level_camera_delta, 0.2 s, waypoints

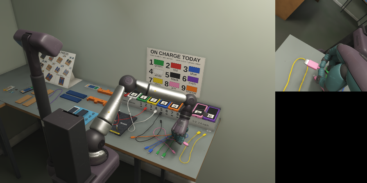R 243 890 997, 4 100 -1, -55 1 -83, 0, tips 18 40 106, 19 55 107, 6 43 69, -10 41 62, -21 40 55. Base. Camera 1802, 0 49 87, 100 0 0

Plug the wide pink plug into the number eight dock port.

R507499495497463495500t500502498i500498498m500500501r500500500l500500501 B500500500
